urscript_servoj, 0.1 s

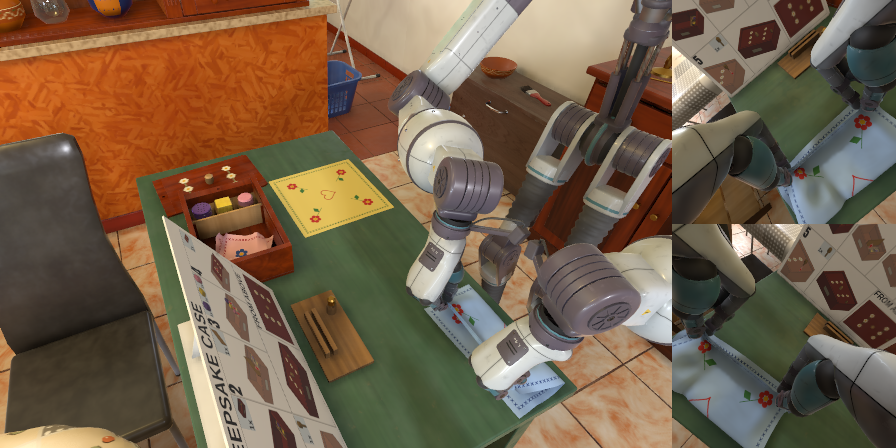R joints 50 12 -56 91 29 -98 57, 600 86 57, -43 1 -90, 90 -4 -43, 0, tips 21 50 154, 25 67 156, 9 56 79. L joints 36 32 -27 95 39 -93 7, 629 260 52, -42 13 -90, -85 28 44, 0, tips 19 -47 155, 25 -65 155, 9 -56 78. Torso joints 553. Base. Camera 1061 368 695, -44 -60 -67, -81 59 0
servoj([0.8662, 0.2135, -0.9722, 1.5926, 0.5083, -1.7122, 0.9919]) # right
rq_move(255) # right
set_thumb([0.021, 0.050, 0.154]) # right
set_index([0.025, 0.067, 0.156]) # right
set_middle([0.009, 0.056, 0.079]) # right
servoj([0.6325, 0.5579, -0.4627, 1.6503, 0.6751, -1.6187, 0.1293]) # left
rq_move(255) # left
set_thumb([0.019, -0.047, 0.155]) # left
set_index([0.025, -0.065, 0.155]) # left
set_middle([0.009, -0.056, 0.078]) # left
set_torso([0.553])
set_base([0.000, 0.000, 0.0000])

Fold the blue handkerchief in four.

servoj([0.8741, 0.2196, -0.9918, 1.5678, 0.5217, -1.6815, 1.0038]) # right
set_thumb([0.022, 0.062, 0.150]) # right
set_index([0.027, 0.056, 0.152]) # right
servoj([0.6341, 0.5493, -0.4716, 1.6268, 0.6611, -1.6008, 0.1222]) # left
rq_move(254) # left
set_thumb([0.022, -0.064, 0.150]) # left
set_index([0.027, -0.053, 0.151]) # left
set_middle([0.009, -0.056, 0.079]) # left
set_base([0.000, 0.000, 0.0001])
